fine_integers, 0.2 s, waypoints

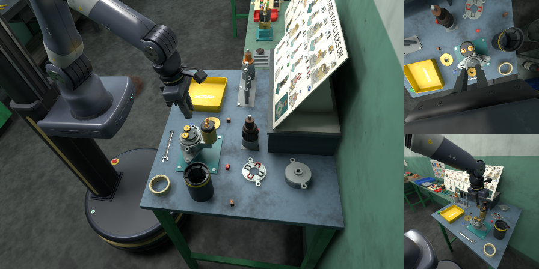R 483 -116 216, 14 -1 -99, 1 -100 1, 21. Base. Camera 705 -663 793, -22 61 -76, 97 17 -14
48307,-11578,21602,31270,195,2127,2086,0,0,0

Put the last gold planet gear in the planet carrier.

48277,-11499,20563,31270,195,2125,1493,-3,0,0
